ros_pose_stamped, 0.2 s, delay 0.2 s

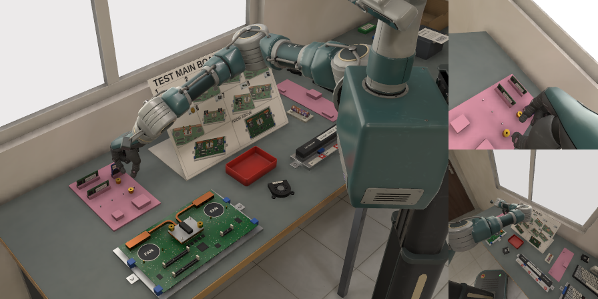R 606 -235 883, -1 6 -100, 89 -46 -4, 9, tips 15 30 124, 15 64 125, 6 44 75, -10 40 66, -21 39 59. Base. Camera 312 808 1802, 3 -78 -63, -100 -3 0
pose: {position: {x: 0.6063, y: -0.2351, z: 0.8832}, orientation: {x: -0.855, y: -0.518, z: -0.014, w: 0.029}}
gripper: {position: 0.0088}
thumb: {thumb_x: 0.0153, thumb_y: 0.0300, thumb_z: 0.1239}
index: {index_x: 0.0151, index_y: 0.0639, index_z: 0.1254}
middle: {middle_x: 0.0064, middle_y: 0.0438, middle_z: 0.0746}
ring: {ring_x: -0.0100, ring_y: 0.0400, ring_z: 0.0660}
little: {little_x: -0.0213, little_y: 0.0385, little_z: 0.0592}
base: {forward: 0.0000, left: 0.0000, turn_left: 0.000}

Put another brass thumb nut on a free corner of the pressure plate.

pose: {position: {x: 0.6049, y: -0.2347, z: 0.8516}, orientation: {x: -0.855, y: -0.518, z: -0.014, w: 0.029}}
thumb: {thumb_x: 0.0157, thumb_y: 0.0304, thumb_z: 0.1240}
index: {index_x: 0.0149, index_y: 0.0637, index_z: 0.1254}
middle: {middle_x: 0.0063, middle_y: 0.0434, middle_z: 0.0743}
ring: {ring_x: -0.0100, ring_y: 0.0399, ring_z: 0.0659}
little: {little_x: -0.0208, little_y: 0.0386, little_z: 0.0591}
base: {forward: -0.0001, left: -0.0001, turn_left: 0.000}
